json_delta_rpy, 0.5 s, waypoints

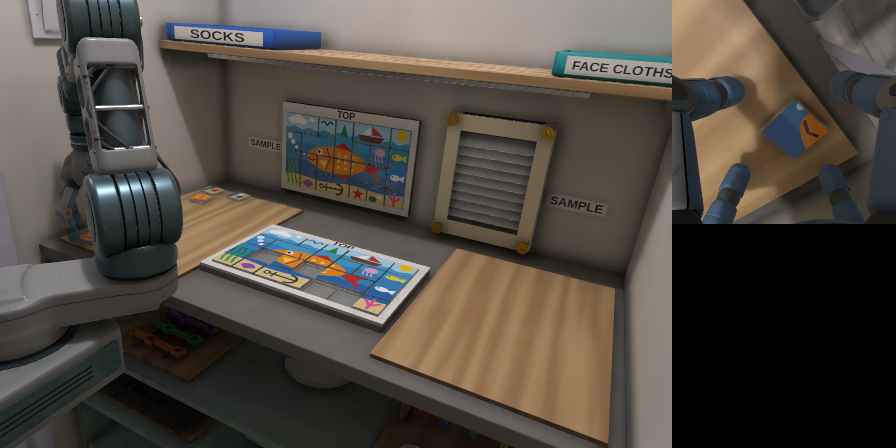R 368 206 49, 0 0 -100, -9 100 0, 94, tips 0 -54 158, 60 0 158, 0 59 158, -57 0 158. Base. Camera -266 -631 455, 84 40 -37, 45 -89 6

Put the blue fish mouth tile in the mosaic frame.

{"arm": {"position": {"x": 1.8, "y": 14.3, "z": -4.0}, "rotation": {"roll": 0.0, "pitch": 0.0, "yaw": 1.1}, "grip": 0.38, "thumb": {"thumb_x": 0.0, "thumb_y": 14.4, "thumb_z": 0.1}, "index": {"index_x": -18.3, "index_y": 0.0, "index_z": 0.0}, "middle": {"middle_x": 0.0, "middle_y": -18.0, "middle_z": 0.0}, "ring": {"ring_x": 15.4, "ring_y": 0.0, "ring_z": 0.0}}}
